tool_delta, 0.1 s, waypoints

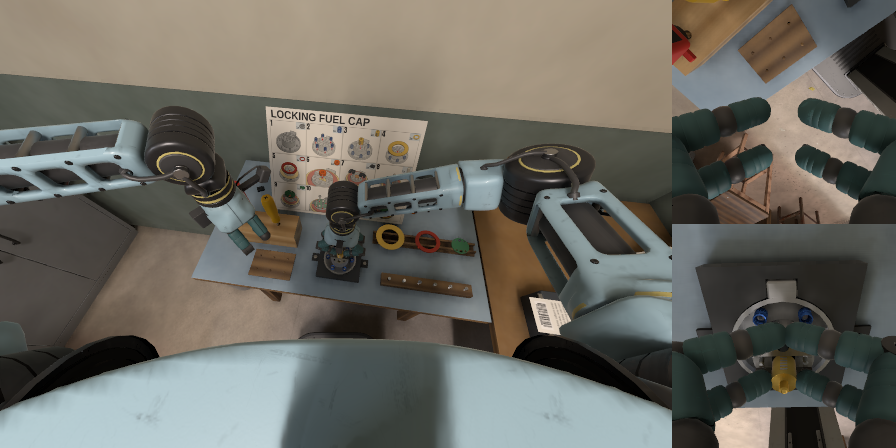R 15 592 260, 0 100 0, 99 0 -16, 0, tips 19 -6 109, 19 8 109, -19 15 109, -19 -15 109. L -179 409 214, 0 100 0, 71 0 -71, 15, tips 19 16 109, 19 -16 109, -19 -15 109, -19 16 109. Base. Head 0 60. Camera 635, 0 87 50, 100 0 0

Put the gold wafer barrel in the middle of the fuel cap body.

R500500507500500499500t500500499i500499499m500496498r500504498 L500500500500500501501t500500500i500500500m500501500r500500500 B500500500 E500499
